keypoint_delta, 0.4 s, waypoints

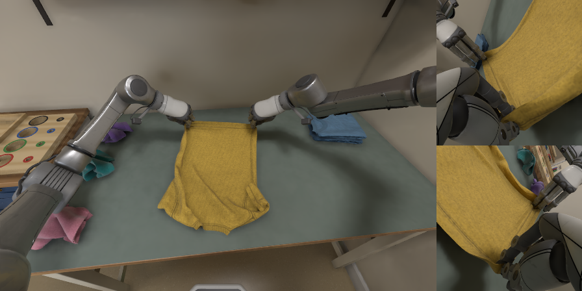R 156 469 575, -7 87 48, -99 -1 -14, 0, tips 20 60 129, 28 66 138, 6 46 130, -11 51 131. L -136 469 575, 7 87 48, -99 0 15, 0, tips 19 -53 131, 26 -64 137, 6 -57 135, -12 -52 131. Base. Head 0 46. Camera 1347, 0 72 69, 100 0 0

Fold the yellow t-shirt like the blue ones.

R495530552511501496511501499t502521486i492469487m500500499r500500500 L506530552488502495489502498t503474484i495529487m500509495 B500500500
